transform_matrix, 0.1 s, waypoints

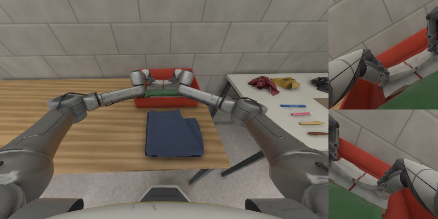R 855 -73 74, 37 16 -91, 92 2 38, 0, tips 17 43 135, 26 54 136, 5 53 134, -11 52 131. L 851 108 75, 38 -15 -91, -93 0 -38, 0, tips 17 -42 136, 27 -52 135, 6 -53 136, -11 -52 131. Base. Head 0 49. Camera 136 0 567, 66 0 -75, 0 -100 0
right matrix: -0.079 0.925 0.372 0.855 0.987 0.020 0.161 -0.073 0.142 0.380 -0.914 0.074; gripper: 0.000; thumb: 0.017 0.043 0.135; index: 0.026 0.054 0.136; middle: 0.005 0.053 0.134; ring: -0.011 0.052 0.131
left matrix: -0.053 -0.925 0.376 0.851 -0.989 -0.005 -0.151 0.108 0.141 -0.379 -0.914 0.075; gripper: 0.000; thumb: 0.017 -0.042 0.136; index: 0.027 -0.052 0.135; middle: 0.006 -0.053 0.136; ring: -0.011 -0.052 0.131
base: 0.000 0.000 0.000
head: 0.001 0.848

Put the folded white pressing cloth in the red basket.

right matrix: -0.065 0.931 0.358 0.847 0.988 0.009 0.157 -0.073 0.143 0.364 -0.920 0.065; thumb: 0.022 0.081 0.116; index: 0.020 0.033 0.125; middle: 0.006 0.045 0.129
left matrix: -0.047 -0.930 0.365 0.844 -0.989 -0.009 -0.149 0.107 0.141 -0.368 -0.919 0.065; thumb: 0.020 -0.065 0.128; index: 0.023 -0.042 0.131; middle: 0.006 -0.047 0.133
base: 0.000 -0.001 0.000
head: -0.014 0.844
